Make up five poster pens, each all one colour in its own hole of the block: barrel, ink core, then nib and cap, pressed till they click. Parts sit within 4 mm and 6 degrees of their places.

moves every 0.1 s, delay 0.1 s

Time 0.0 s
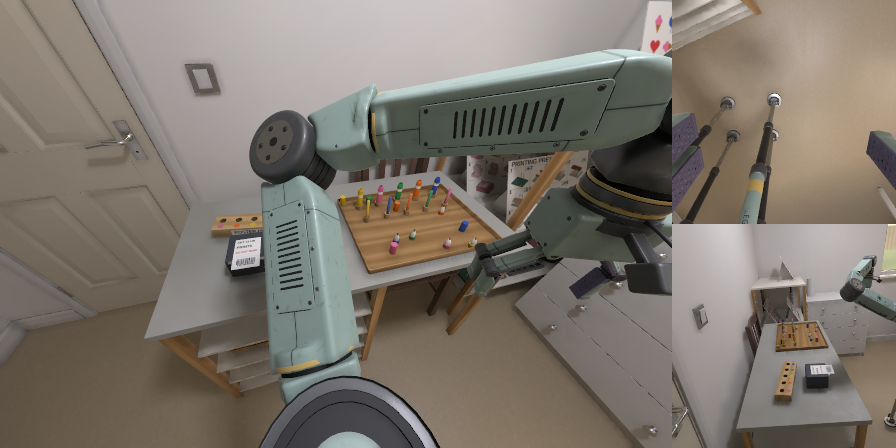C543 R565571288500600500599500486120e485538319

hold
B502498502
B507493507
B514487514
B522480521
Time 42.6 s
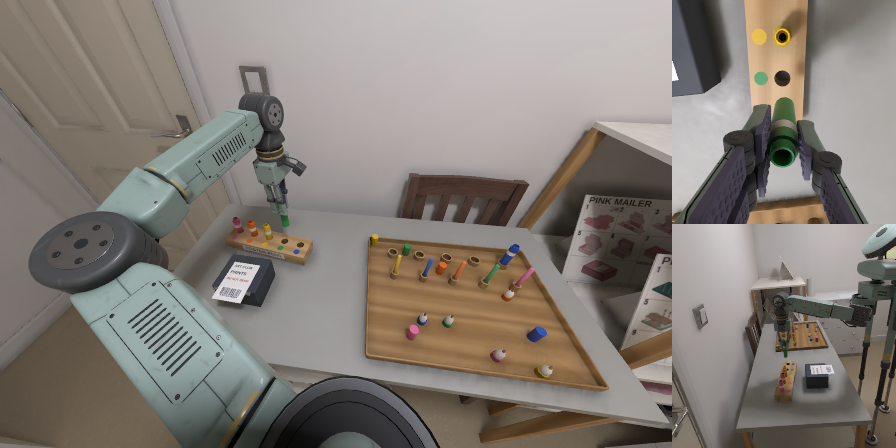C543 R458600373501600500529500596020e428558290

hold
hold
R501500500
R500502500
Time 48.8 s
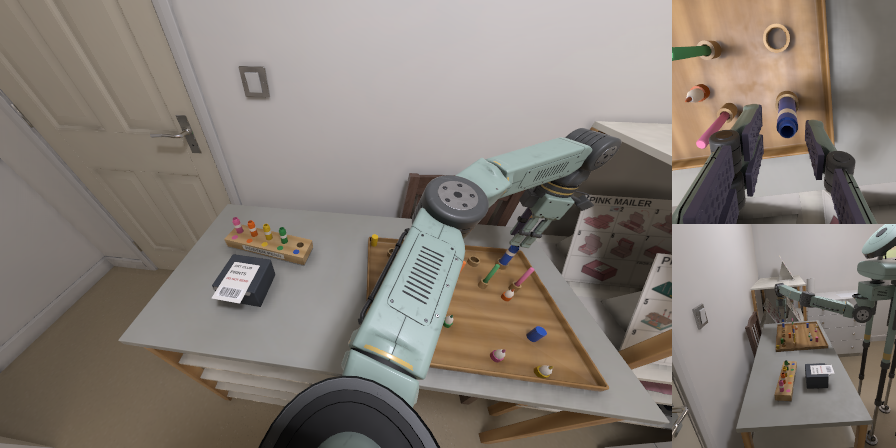C543 R629613354499600499529501596034e548562316

hold
hold
hold
hold
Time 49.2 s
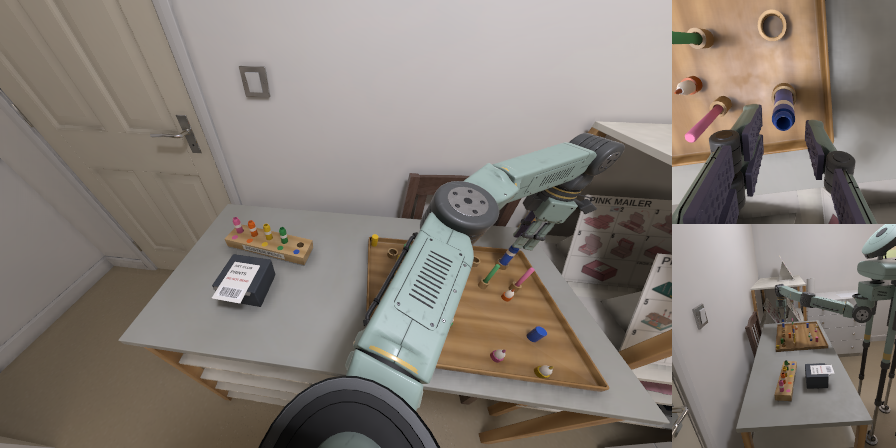C543 R630614354500600500529500596034e549563316

R500509500
R501518499
R500523499
R500523500500500500494
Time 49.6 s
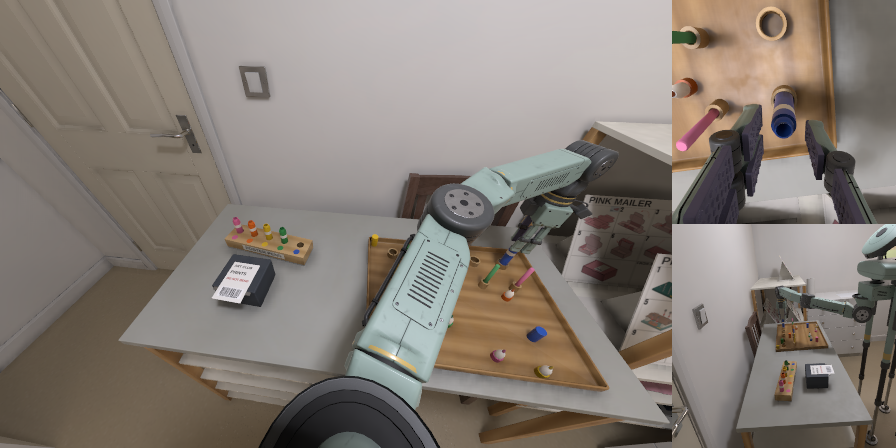C543 R630620354500600500529500596034e548566317

R500520500
R500515500
R500508500
hold
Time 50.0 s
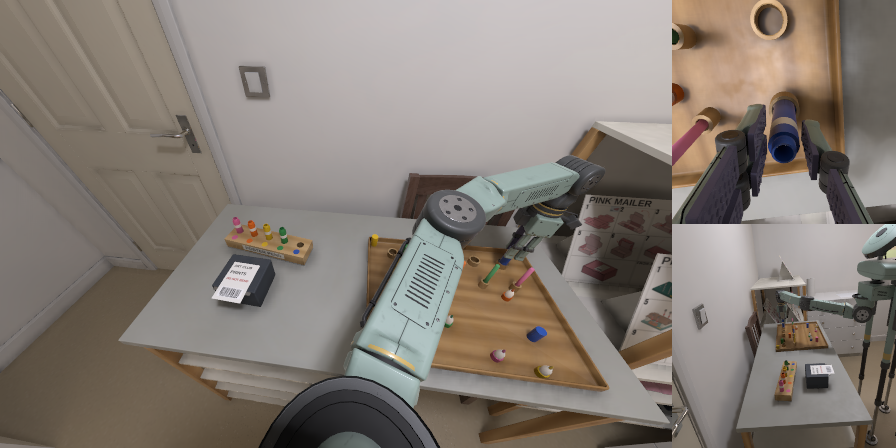C543 R630627354500600500529500596028e548569318

hold
R500500500500500500489
hold
hold
hold
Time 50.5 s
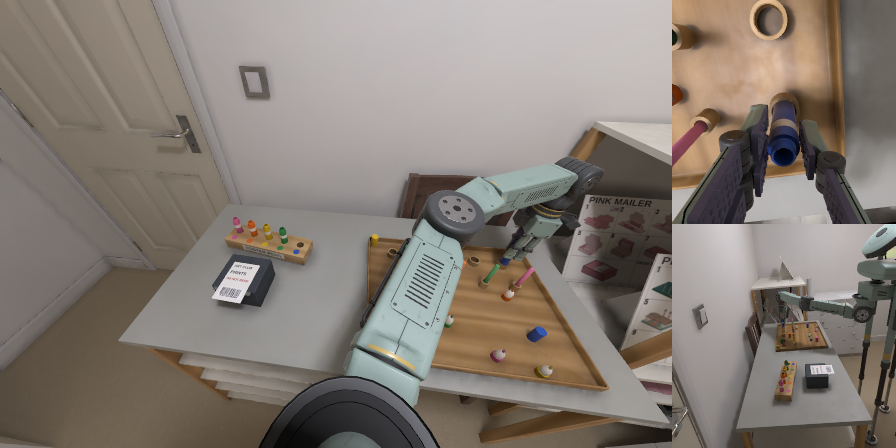C543 R630627354500600500529500596021e548569318

hold
hold
R500500500500500500495
hold
hold
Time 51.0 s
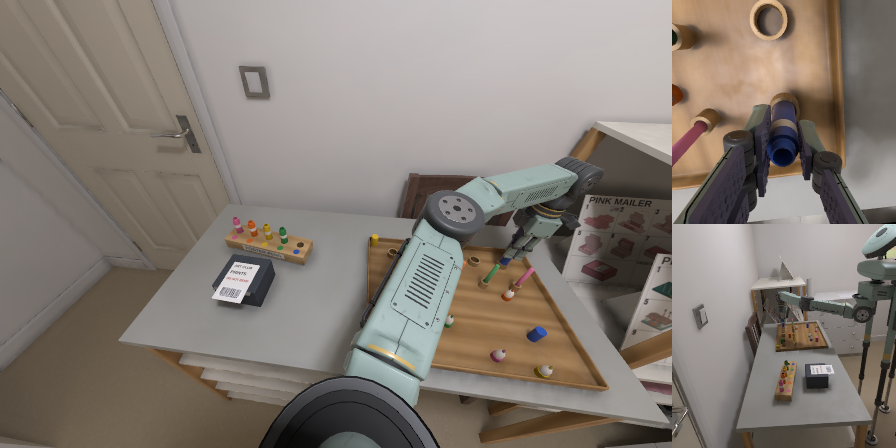C543 R630627354500600500529500596020e548569318

hold
hold
R500485500
R497471500
R482464501
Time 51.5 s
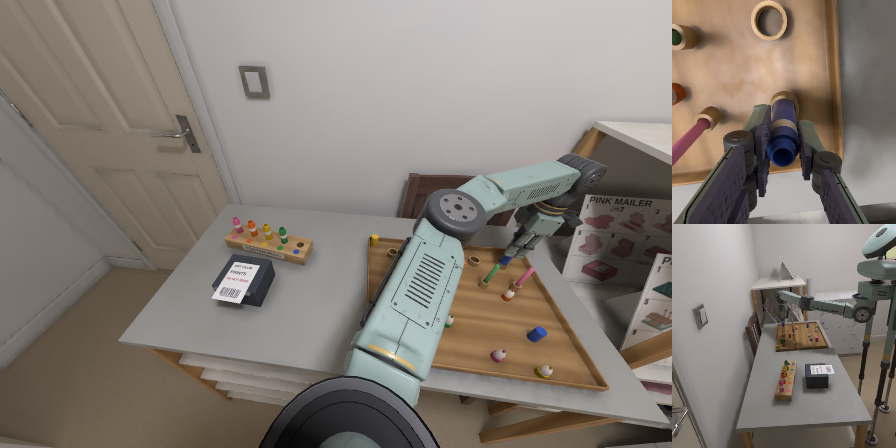C543 R630621354500600500529500596020e547566318

R465468503
R452476505
R446484505
R444491505
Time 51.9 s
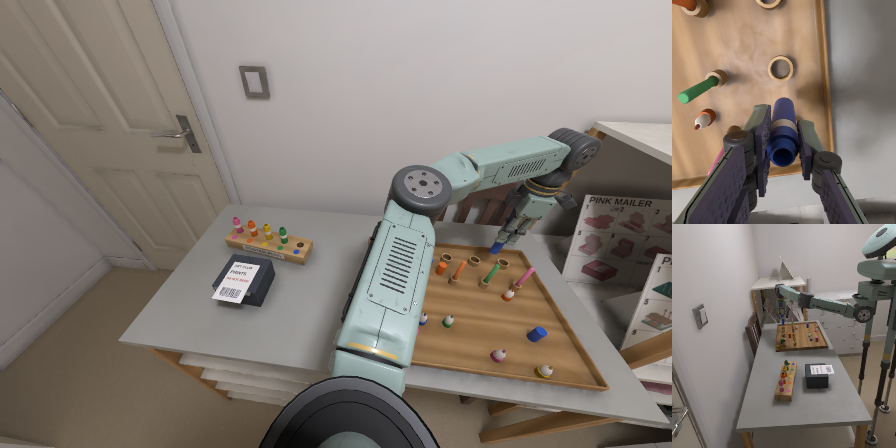C543 R612610355500600501529499596020e527558325

R443494505
R443495505
R443495505
R443495505
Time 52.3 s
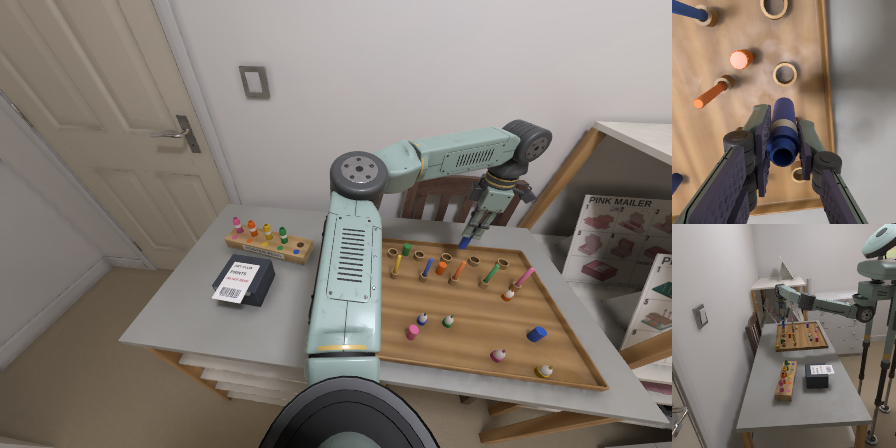C543 R588608358500600500529500596020e503555328

R443495505
R442495505
R442495505
R442495505
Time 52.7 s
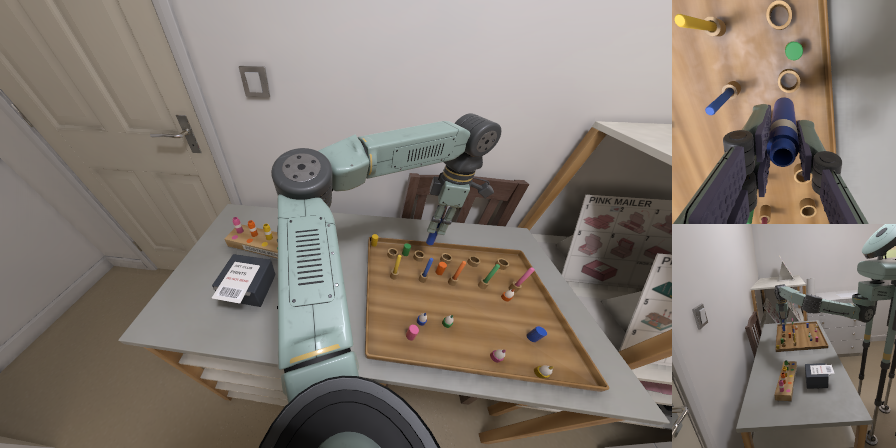C543 R563606360500600500529500596020e480553325

R444495505
R444495505
R443495505
R443496505
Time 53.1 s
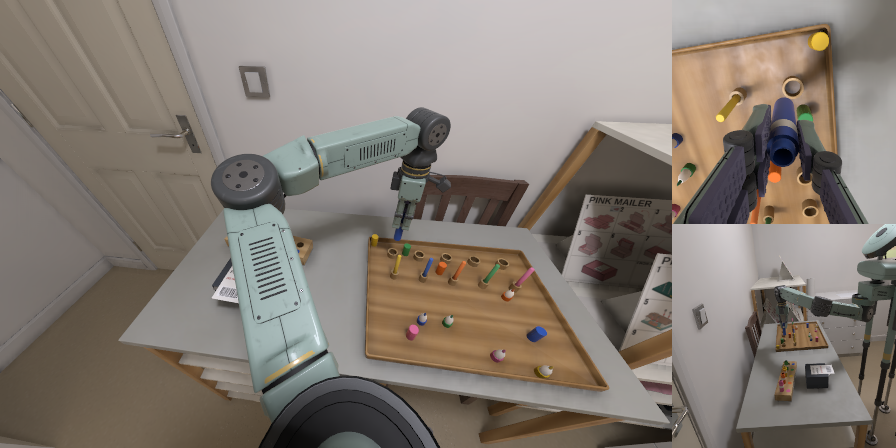C543 R539603362500600500529500596020e461553318

R443495505
R443495505
R444495505500500500500
R444495505
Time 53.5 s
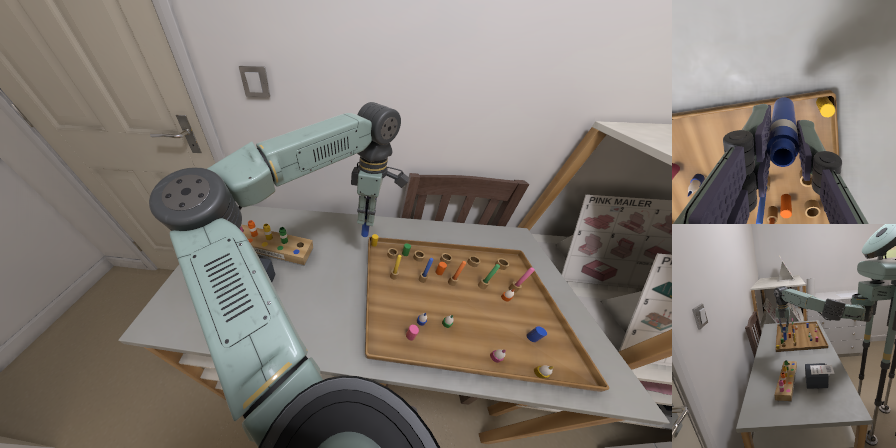C543 R515601365500600500529500596020e446554308

R442495505
R443495505
R445496505
R443497505
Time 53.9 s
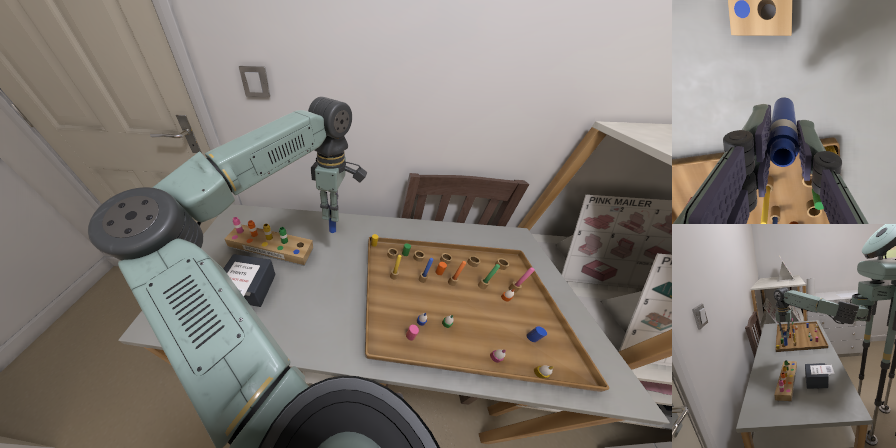C543 R491599367501600500529500596020e435556298

R446498505
R457502503
R470505502
R485505501
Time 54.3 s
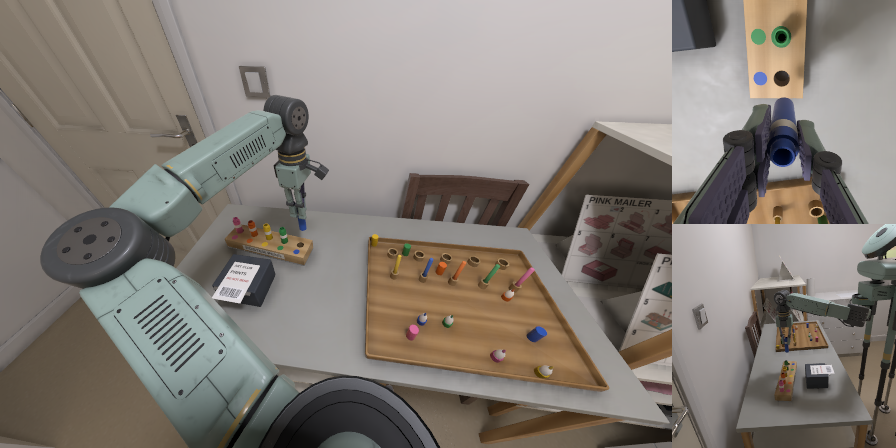C543 R472600369501600500529500596020e429558291

R495502501
hold
hold
R501513500
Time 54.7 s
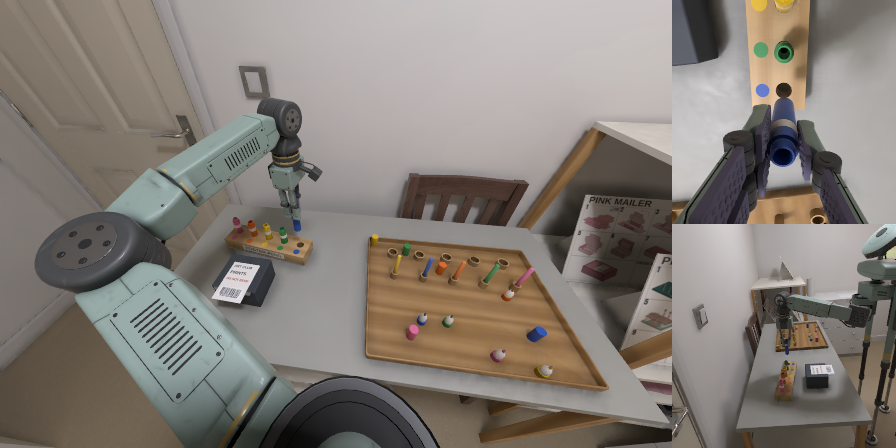C543 R471600369500600500529500596020e429558291

R500527500
R500538500
R500539500
R500531500
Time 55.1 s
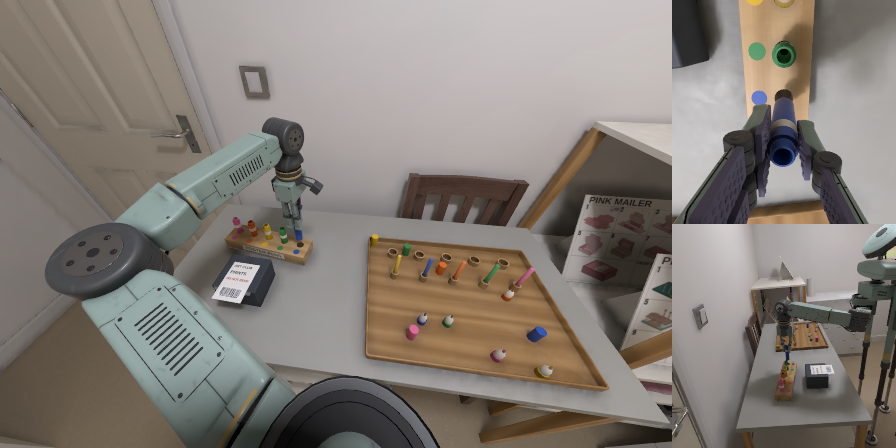C543 R471614369500600500529500596020e427565291

R500520500
R500518500
R500521500
R500518500
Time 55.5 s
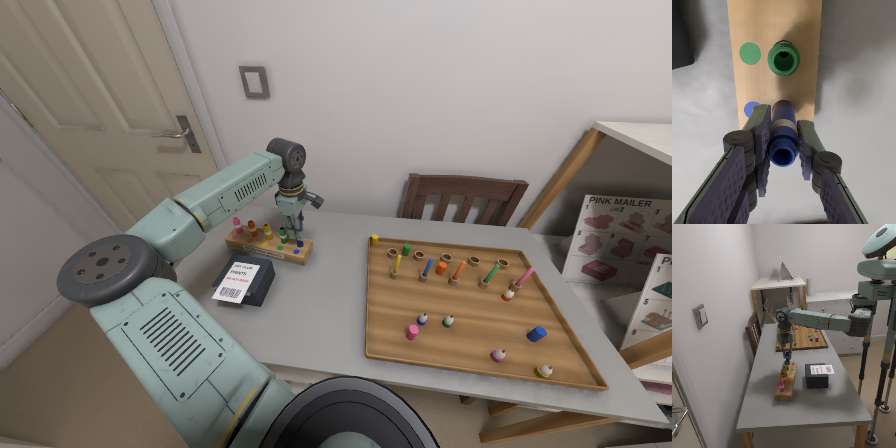C543 R471624369500600500529500596020e426569291

R500511500
hold
hold
R500500500
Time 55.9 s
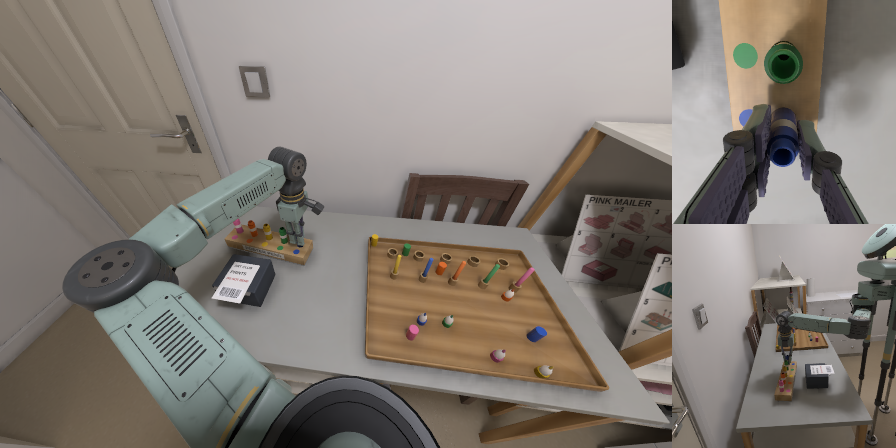C543 R471626369500600500529500596020e426570291

hold
R500500500500500500514
hold
hold
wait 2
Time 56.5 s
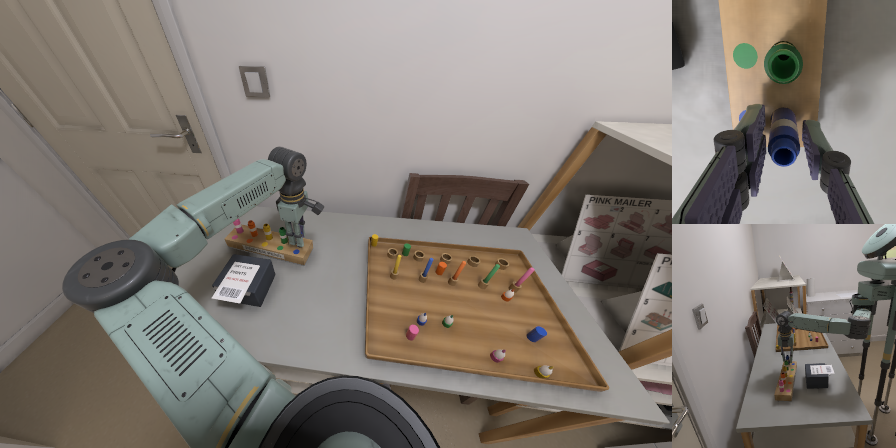C543 R471626369500600500529500596034e426571291

hold
R500486500
R501471500
R504457499
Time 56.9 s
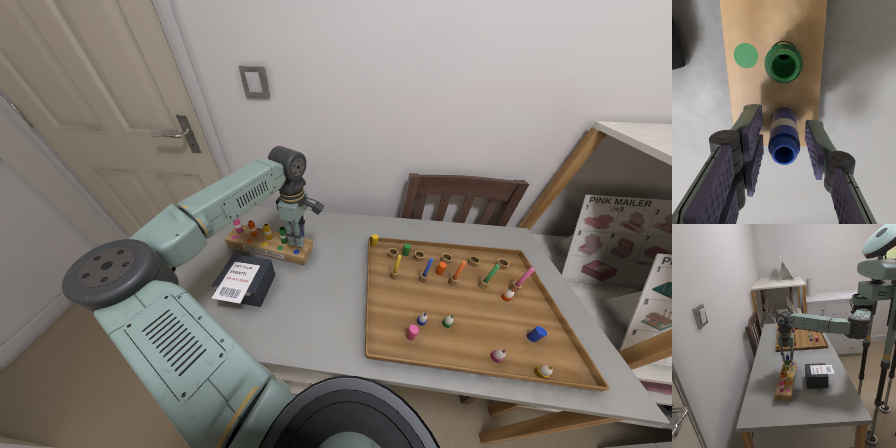C543 R471623369500600500529500596034e426568291

R509452498
R526462494
R543477490500500500494
R552489489
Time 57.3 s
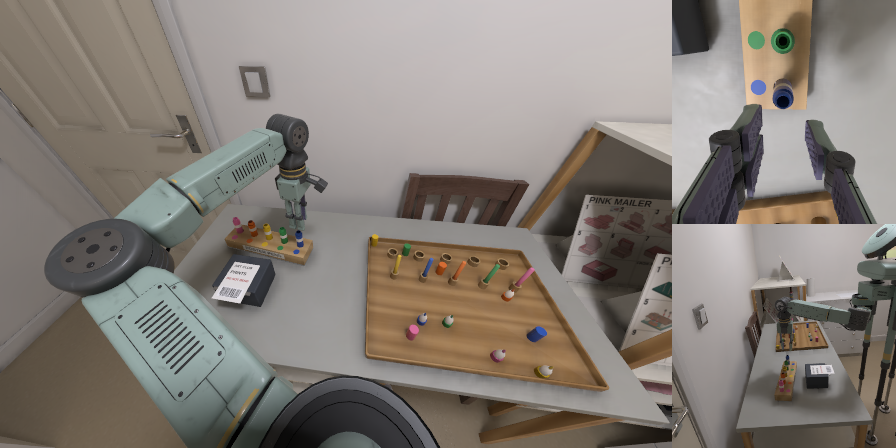C543 R479606367500600500529500596034e430559293

R553496489
R554500488
R554501488
R556502488
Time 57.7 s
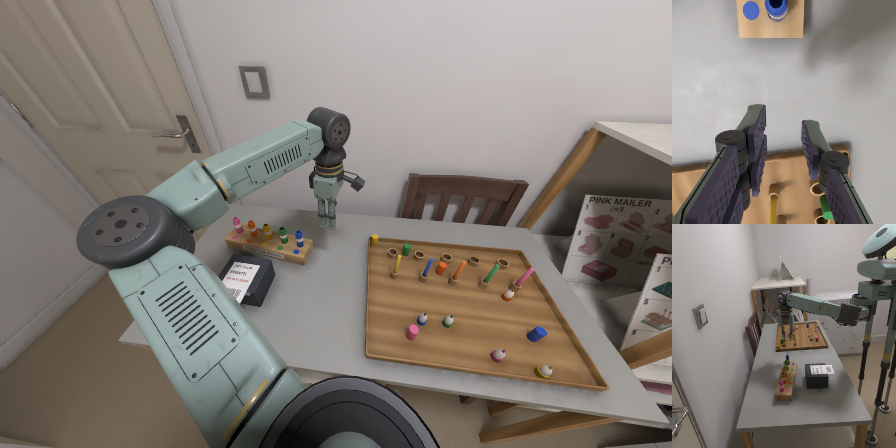C543 R501604362500600500529500596028e438556301

R555502488
R554502488
R553502488
R555503488
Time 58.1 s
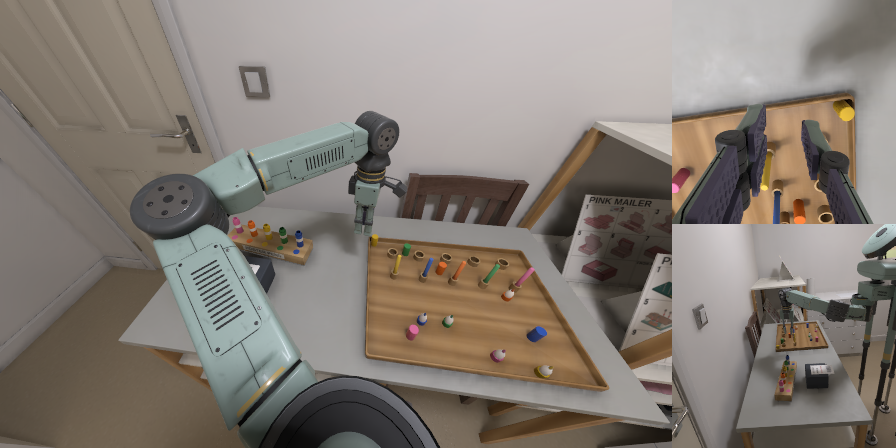C543 R525605357500600500529500596028e450554311

R555502488
R555502488
R554502488
R555502488
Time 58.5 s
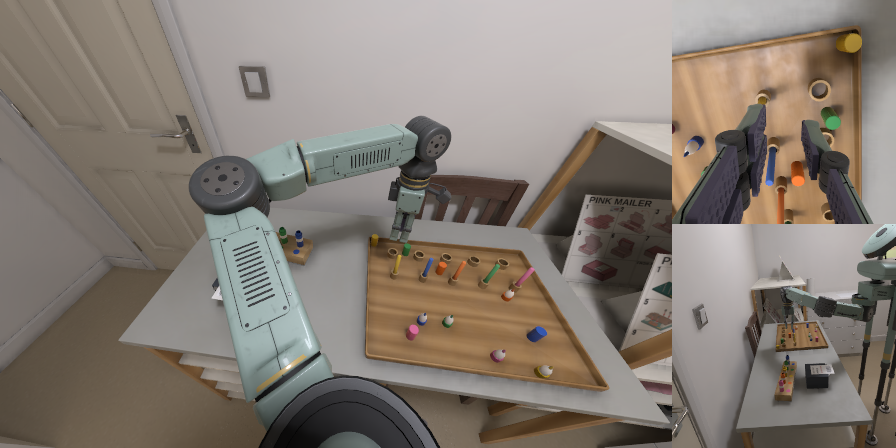C543 R548606351500600500529500596028e467552320

R553502489
R554502488
R554502488
R555501488
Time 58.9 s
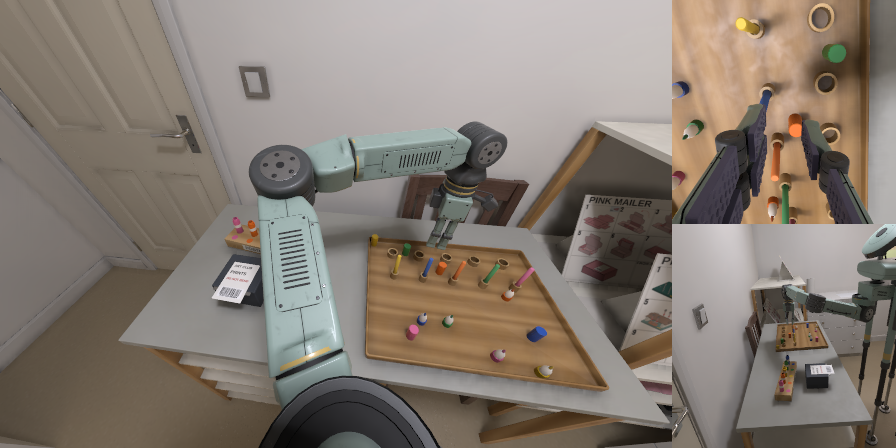C543 R571606346500600500529500596028e487551326

R554502488
R554502488
R554502488
R554502488
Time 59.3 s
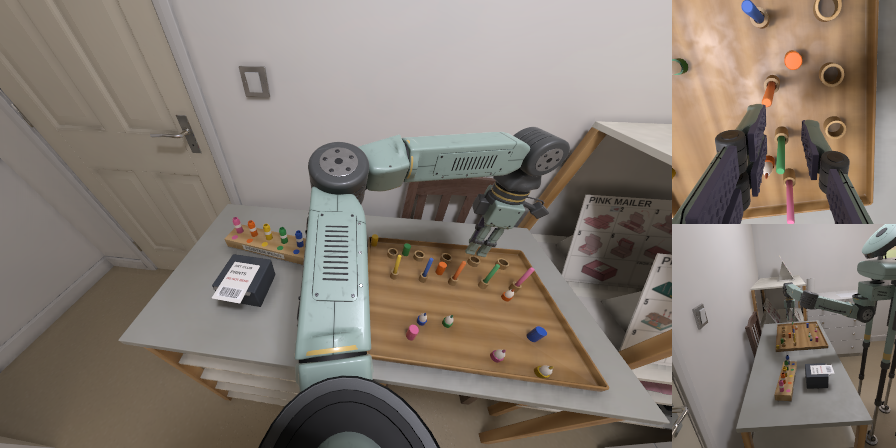C543 R595607340499600500529500596028e509552327

R553504489
R553505489
R553508489
R542511491
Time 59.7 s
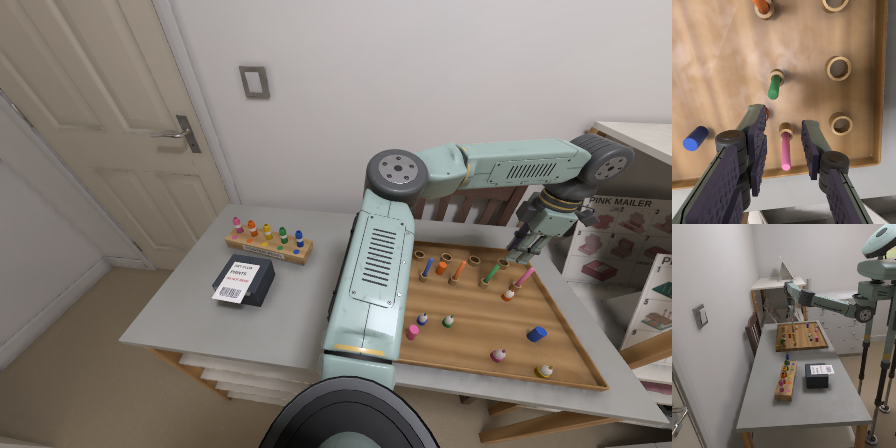C543 R618609335500600500529500596028e532555322

R526513494
R512509498
hold
R500500501
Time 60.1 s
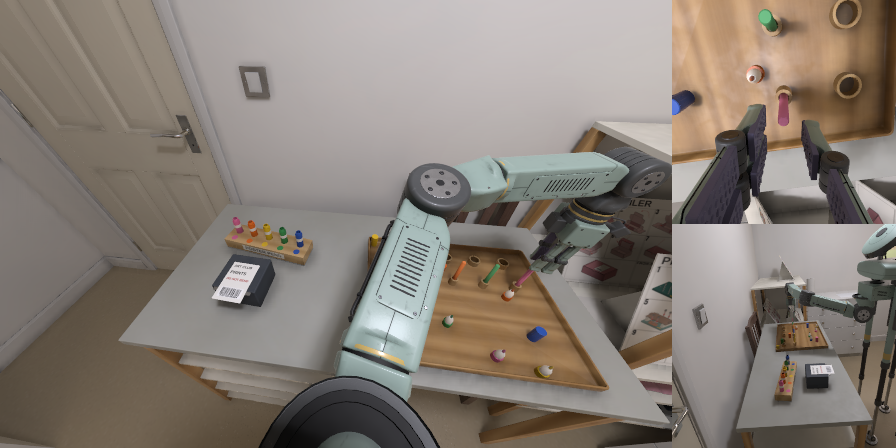C543 R628613333500600500529500596028e538558320

hold
R500501500
R500506499
R499511499500500500488
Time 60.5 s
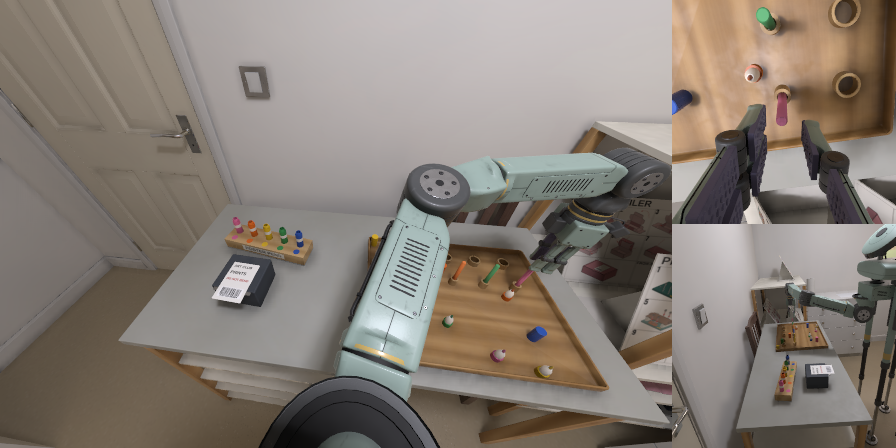C543 R628614333500600500529500596028e538558321

R499513499
R499513499
R500508500
hold
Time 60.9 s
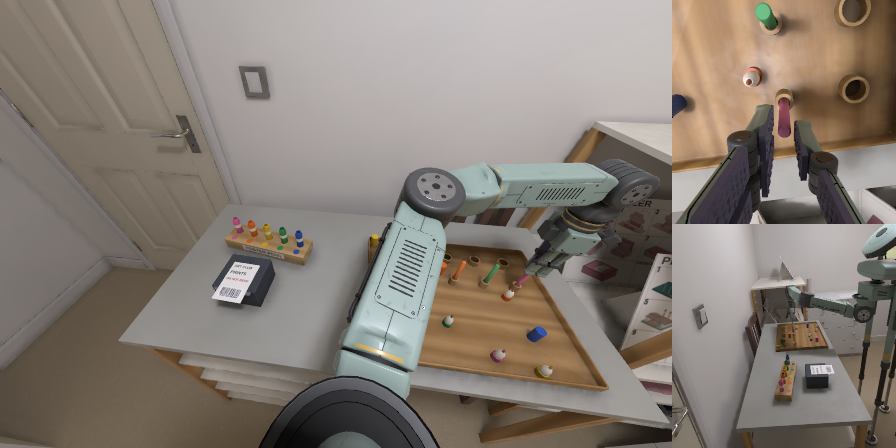C543 R627619333500600500529500596016e538560321

R500500500
R500500500500500500492
R500500500
hold
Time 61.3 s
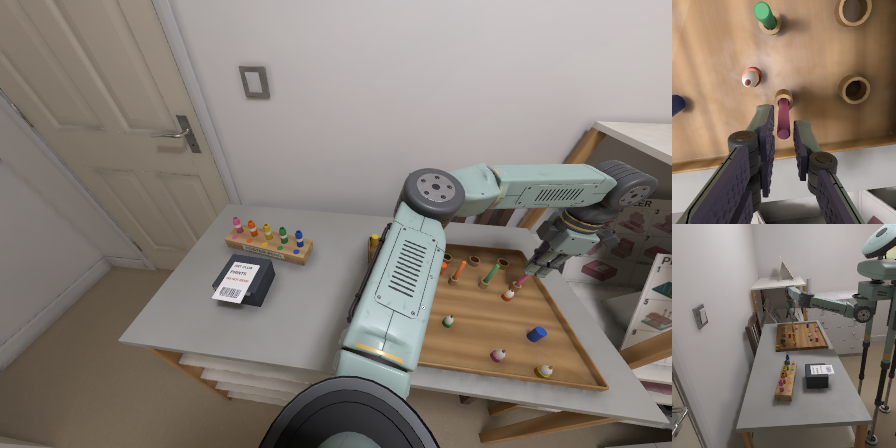C543 R628619333500600500529500596009e538560321

hold
hold
hold
R500500500500500500497
hold
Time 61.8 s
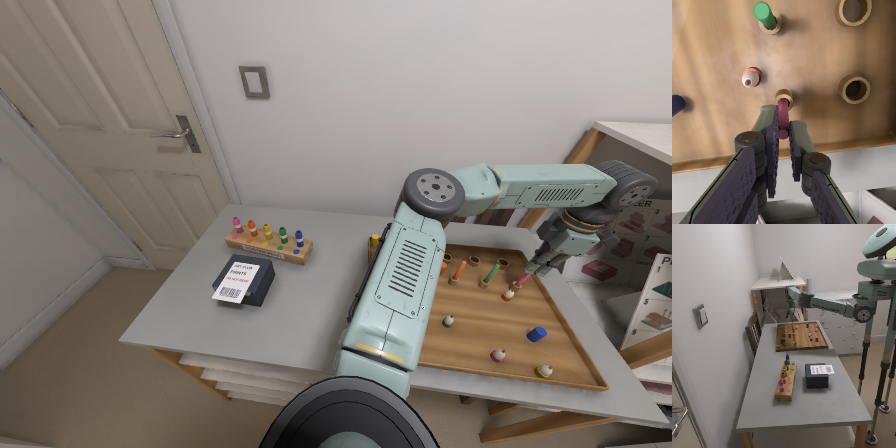C543 R628619333500600500529500596008e538560321

hold
hold
hold
R500486500
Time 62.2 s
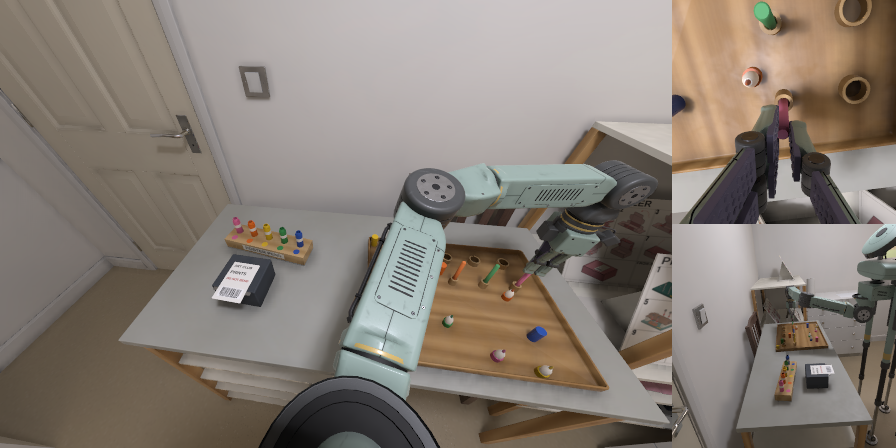C543 R628619333500600500529500596007e538560321

R499471500
R496456501
R491451502
R480452505
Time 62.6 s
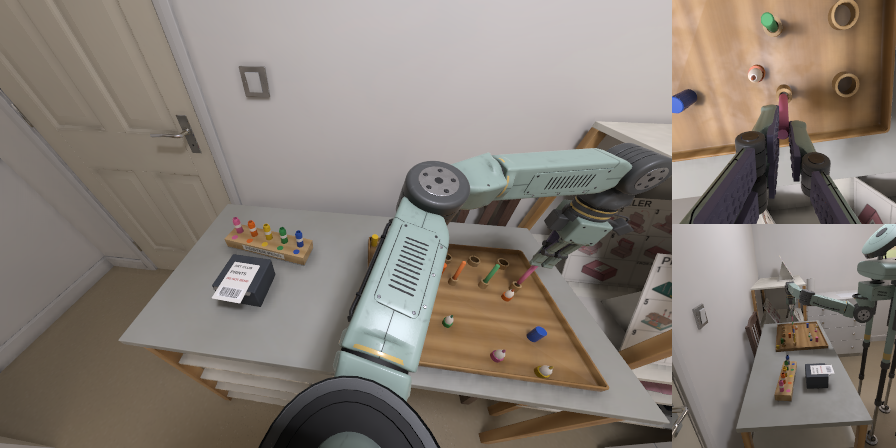C543 R626605333500600500529500596007e537553319

R469458508
R459469510
R452480512
R448490513
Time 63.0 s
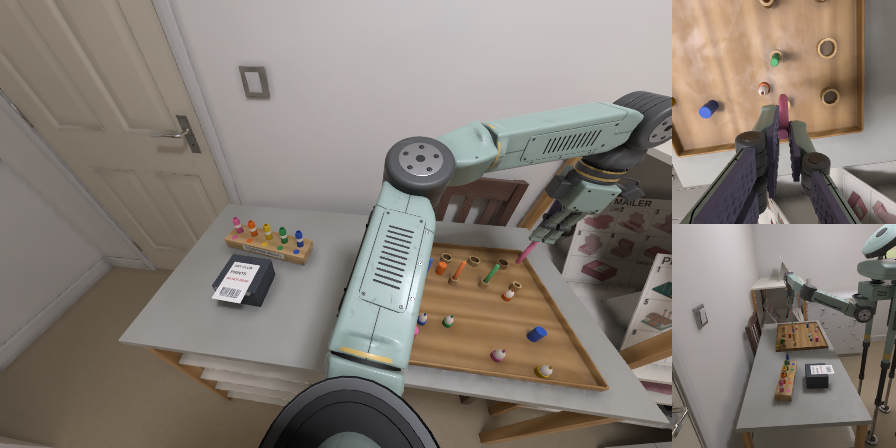C543 R612589337501600501529499596007e522545322

R446496513
R445500513
R445501513
R446501513
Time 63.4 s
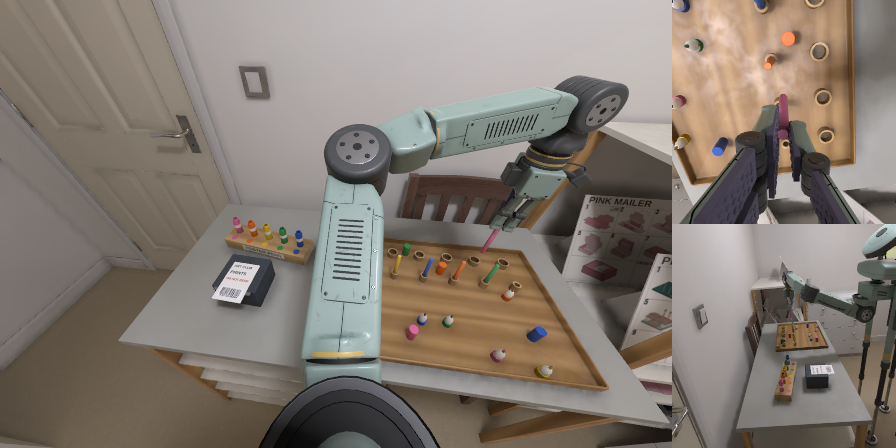C543 R589587342501600501529499596007e499543324

R445501514499500501500
R445501514
R445502513
R445501513
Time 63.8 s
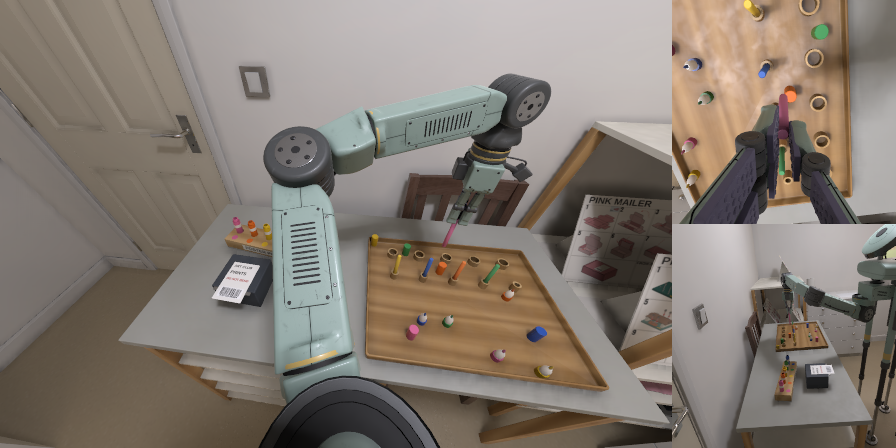C543 R566587348500600500529500596007e479545321

R445501513e458502486
R445500513
R446500513
R447501513
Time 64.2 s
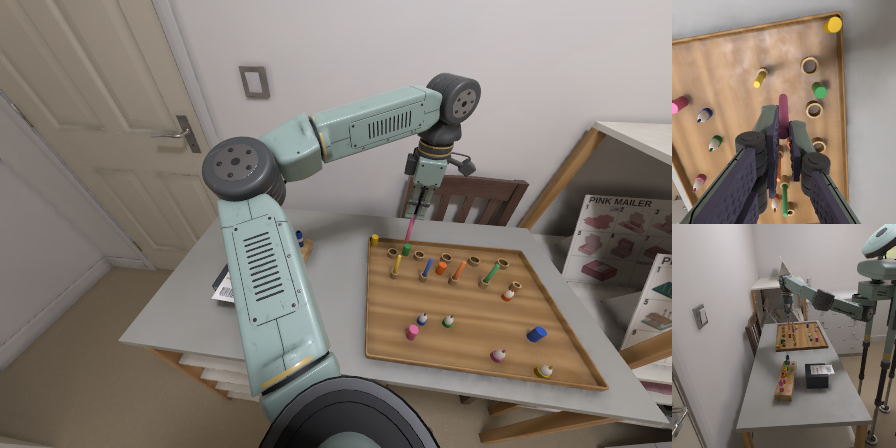C543 R543588354500600500529500596007e461547315

R446501513
R446501513
R447500513
R447500513
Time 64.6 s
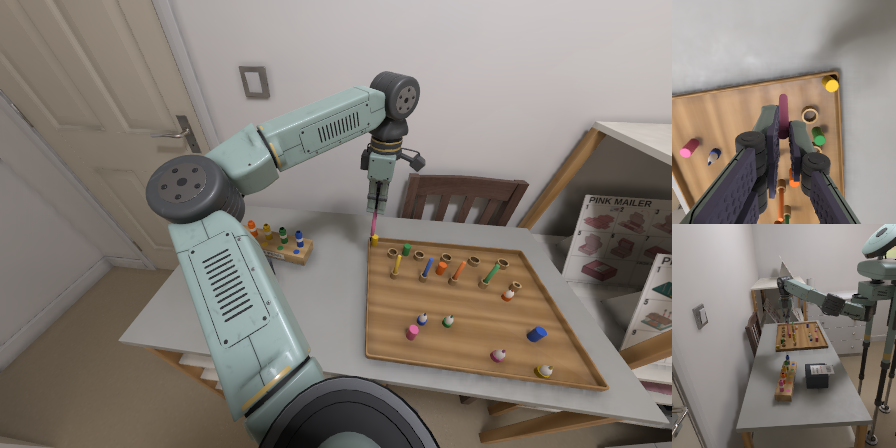C543 R520588359500600500529500596007e447550307

R446500514
R446501513
R446501513
R447500513
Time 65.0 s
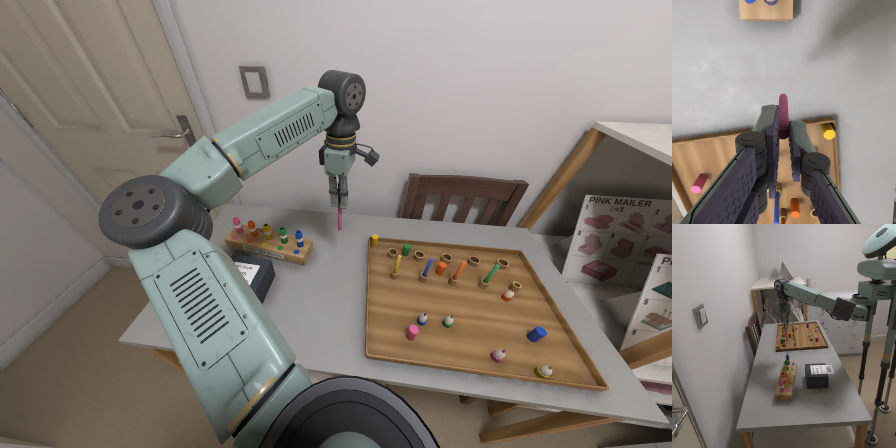C543 R497588365500600500529500596007e438553300

R446500513e487496483
R446501513e490490482
R447500513e492494486
R447500513
